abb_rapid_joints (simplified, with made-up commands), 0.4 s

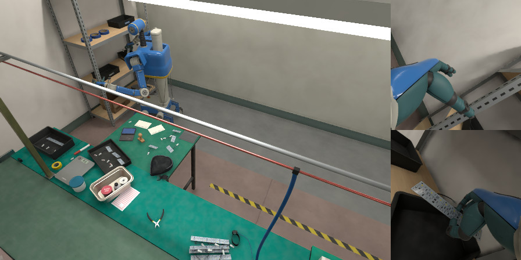R joints 1 100 -27 84 -19 26 106, 530 -572 732, 29 7 -95, 91 30 30, 13, tips 17 28 106, 17 66 107, 6 45 63. L joints -18 18 39 123 97 -49 40, 443 391 830, 58 -81 10, -81 -58 5, 96, tips 15 12 123, 21 -106 124, 4 -106 125. Torso joints 393. Base. Camera -955 2323 2045, 14 -73 -67, -98 -18 0
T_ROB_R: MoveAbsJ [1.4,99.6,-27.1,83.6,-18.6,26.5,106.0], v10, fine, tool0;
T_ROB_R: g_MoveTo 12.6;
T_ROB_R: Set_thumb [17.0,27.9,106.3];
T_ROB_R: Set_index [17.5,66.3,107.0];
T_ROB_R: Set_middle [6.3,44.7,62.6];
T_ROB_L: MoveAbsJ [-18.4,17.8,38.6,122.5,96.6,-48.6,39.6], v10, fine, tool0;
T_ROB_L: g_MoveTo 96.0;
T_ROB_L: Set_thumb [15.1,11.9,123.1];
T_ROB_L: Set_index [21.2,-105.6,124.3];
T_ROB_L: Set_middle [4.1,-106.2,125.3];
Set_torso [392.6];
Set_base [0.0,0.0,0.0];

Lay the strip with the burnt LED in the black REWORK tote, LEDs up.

T_ROB_R: MoveAbsJ [21.8,86.1,-39.5,63.6,-38.6,45.0,111.2], v300, fine, tool0;
T_ROB_R: g_MoveTo 0.0;
T_ROB_R: Set_thumb [17.9,35.2,102.9];
T_ROB_R: Set_index [18.4,60.4,105.1];
T_ROB_L: MoveAbsJ [-18.4,17.7,38.7,122.5,96.7,-48.6,39.5], v10, fine, tool0;
Set_base [0.0,-0.3,0.0];
